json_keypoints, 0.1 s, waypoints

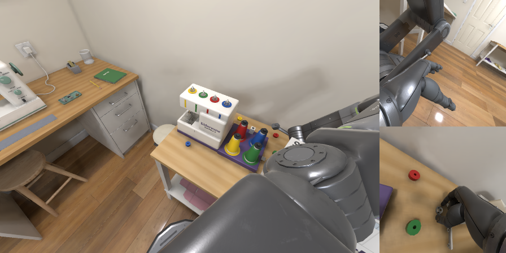R 50 -685 775, -18 0 -98, -4 -100 0, 16, tips 15 25 125, 15 69 125, 6 44 74, -10 40 66, -21 39 59. L -83 334 539, -77 44 -47, 51 86 -3, 96, tips 15 12 123, 21 -106 124, 4 -106 125, -13 -107 122, -28 -104 102. Base. Head -37 49. Camera 58 -49 1418, 51 -40 -76, -61 -80 1
{"right": {"points": [71.3, -686.0, 893.6, 51.0, -667.4, 775.4, 49.5, -703.4, 775.5], "thumb": [15.1, 25.4, 124.6], "index": [14.6, 69.1, 125.3], "middle": [6.5, 43.7, 74.0], "ring": [-9.7, 39.8, 66.0], "little": [-21.4, 39.2, 59.4]}, "left": {"points": [9.5, 281.4, 595.5, -53.2, 384.0, 538.0, -112.1, 284.1, 541.0], "thumb": [15.0, 12.0, 123.1], "index": [21.1, -105.7, 124.2], "middle": [4.0, -106.2, 125.3], "ring": [-12.6, -106.9, 121.5], "little": [-28.2, -104.4, 102.2]}, "base": [0.0, 0.0, 0.000], "head": [-0.650, 0.851]}

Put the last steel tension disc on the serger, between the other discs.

{"right": {"points": [71.8, -685.9, 892.6, 50.9, -671.9, 774.5, 50.2, -699.0, 774.5], "thumb": [15.1, 31.4, 124.6], "index": [15.7, 64.0, 125.3], "middle": [6.4, 43.9, 74.2], "ring": [-9.7, 40.0, 65.3], "little": [-20.8, 39.3, 58.9]}, "left": {"points": [9.2, 282.2, 596.3, -54.1, 384.0, 538.1, -112.1, 283.6, 541.1]}, "base": [-0.3, -0.1, 0.000], "head": [-0.654, 0.851]}
